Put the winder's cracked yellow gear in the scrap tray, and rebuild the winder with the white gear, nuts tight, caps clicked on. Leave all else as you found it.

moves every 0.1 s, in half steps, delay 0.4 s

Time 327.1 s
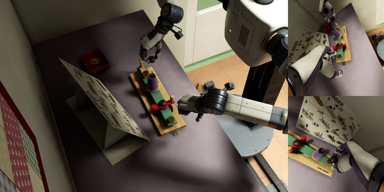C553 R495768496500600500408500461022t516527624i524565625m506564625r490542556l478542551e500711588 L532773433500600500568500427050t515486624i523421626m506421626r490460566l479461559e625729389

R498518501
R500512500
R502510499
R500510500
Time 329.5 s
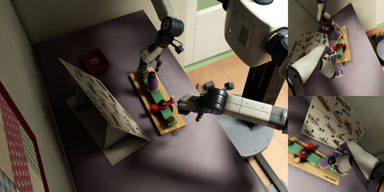C553 R495772490500600500408500461033t515523624i524571625m506570625r490540560l478540554e499714581 L533772433500600500568500427050t515486624i523421626m506421626r490460566l479461559e625729389

Rt500505500i500495500m500495500r500500503l500501502
hold
Rt500505500i500495500m500495500
Rt500504500i500495500m500495500
Rt500504500i500495500m500495500
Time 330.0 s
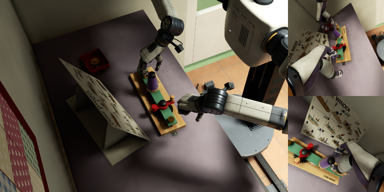C553 R495772489500600500408500461033t515523624i524570625m506571625r490540564l479538558e499714581 L533772433500600500568500427050t515486624i523421626m506421626r490460566l479461559e625729389

Rt500504500i500495500m500495500
Rt500504500i500495500m500495500
Rt499504500i500495500m500495500
Rt499504500i500494500m500495500
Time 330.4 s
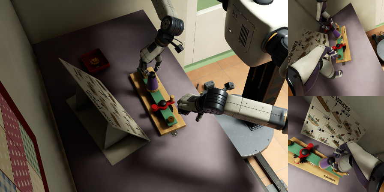C553 R495772489500600500408500461018t515530624i524562625m506563625r490540566l479539560e499714581 L533772433500600500568500427050t515486624i523421626m506421626r490460566l479461559e625729389

Rt500504500i500494500m500495500
Rt500505500i500494500m500495500
Rt500505500m500495500
Rt500505500m500497500
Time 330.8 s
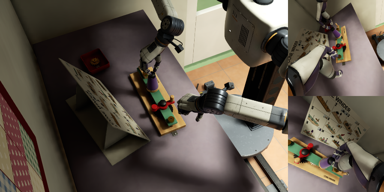C553 R495772489500600500408500461007t515535624i524556626m506556625r490540566l479539560e499714581 L533772433500600500568500427050t515486624i523421626m506421626r490460566l479461559e625729389

Rt500502499i500498499m500499499
Rt501507498i499496498m499496498r500500499l500500499
R500502500t501512496i498494498m499494497r500500497l500500497
Rt501506498i499498499m500497499l501500497
